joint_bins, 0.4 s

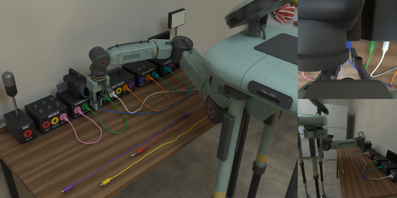R joints 25 101 -84 100 91 -91 74, 729 220 59, 20 0 -98, 2 -100 0, 19. Torso joints 576. Base. Camera -337 893 905, 61 -57 -55, -68 -74 0

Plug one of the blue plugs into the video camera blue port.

130 128 130 134 128 128 131 72 128 128 128 128
